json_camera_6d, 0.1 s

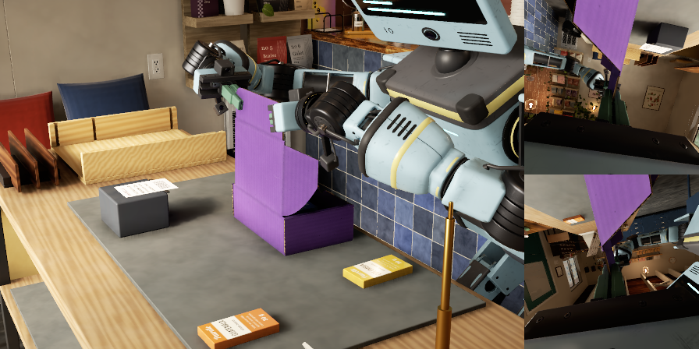R -41 -143 1457, 43 51 -74, 89 -13 43, 3. L 29 -102 1323, -43 -1 90, -89 13 -43, 3. Base. Camera 580, -2 -95 -31
{"right": {"position": [-0.041, -0.143, 1.457], "rotation": [-0.125, 0.849, 0.514, 0.893, -0.130, 0.431], "gripper": 0.003}, "left": {"position": [0.029, -0.102, 1.323], "rotation": [0.109, 0.992, 0.067, -0.894, 0.127, -0.429], "gripper": 0.003}, "base": [0.000, 0.000, 0.000]}

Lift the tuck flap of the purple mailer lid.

{"right": {"position": [-0.041, -0.143, 1.457], "rotation": [-0.138, 0.852, 0.504, 0.893, -0.113, 0.436], "gripper": 0.000}, "left": {"position": [0.029, -0.102, 1.323], "rotation": [0.099, 0.993, 0.069, -0.890, 0.120, -0.440], "gripper": 0.000}, "base": [0.000, 0.000, 0.000]}
